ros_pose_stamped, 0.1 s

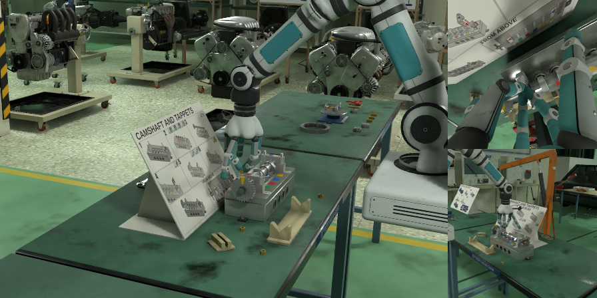R 544 -31 135, 0 0 -100, -99 -15 0, 1, tips 0 -8 145, 100 -33 140, 5 5 144, -6 9 145, -89 -29 145. Base. Camera -55 1503 674, 38 -88 -29, -92 -40 3
pose: {position: {x: 0.5438, y: -0.0313, z: 0.1352}, orientation: {x: -0.759, y: 0.651, z: -0.002, w: 0.000}}
gripper: {position: 0.0012}
thumb: {thumb_x: 0.0000, thumb_y: -0.0076, thumb_z: 0.1449}
index: {index_x: 0.0999, index_y: -0.0328, index_z: 0.1399}
middle: {middle_x: 0.0046, middle_y: 0.0054, middle_z: 0.1444}
ring: {ring_x: -0.0058, ring_y: 0.0095, ring_z: 0.1453}
little: {little_x: -0.0895, little_y: -0.0292, little_z: 0.1447}
base: {forward: 0.0000, left: 0.0000, turn_left: 0.000}

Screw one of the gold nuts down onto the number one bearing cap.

pose: {position: {x: 0.5432, y: -0.0290, z: 0.1323}, orientation: {x: -0.762, y: 0.648, z: -0.001, w: 0.000}}
gripper: {position: 0.0000}
thumb: {thumb_x: 0.0000, thumb_y: -0.0046, thumb_z: 0.1439}
index: {index_x: 0.1019, index_y: -0.0328, index_z: 0.1389}
middle: {middle_x: 0.0036, middle_y: 0.0044, middle_z: 0.1444}
ring: {ring_x: -0.0048, ring_y: 0.0065, ring_z: 0.1443}
little: {little_x: -0.0925, little_y: -0.0302, little_z: 0.1437}
base: {forward: 0.0000, left: 0.0002, turn_left: 0.000}
